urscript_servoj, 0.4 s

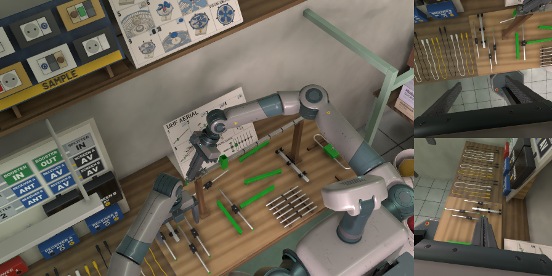R joints 105 5 -101 79 -64 55 -22, 634 196 322, 2 51 -86, 100 -1 1, 2. L joints 119 69 -97 127 111 -100 59, 433 359 369, 0 0 -100, 0 -100 0, 128. Torso joints 755. Base. Camera -243 569 1666, 57 -30 -77, -53 -85 -6
servoj([1.8274, 0.0860, -1.7579, 1.3707, -1.1085, 0.9535, -0.3807]) # right
rq_move(252) # right
servoj([2.0834, 1.1960, -1.6873, 2.2116, 1.9386, -1.7476, 1.0367]) # left
rq_move(0) # left
set_torso([0.755])
set_base([0.000, 0.000, 0.0000])

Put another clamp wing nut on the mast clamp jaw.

servoj([1.8304, 0.0791, -1.7645, 1.3707, -1.1137, 0.9541, -0.3732]) # right
rq_move(255) # right
servoj([2.0835, 1.1979, -1.6873, 2.2110, 1.9385, -1.7481, 1.0344]) # left
set_base([0.000, 0.000, 0.0002])
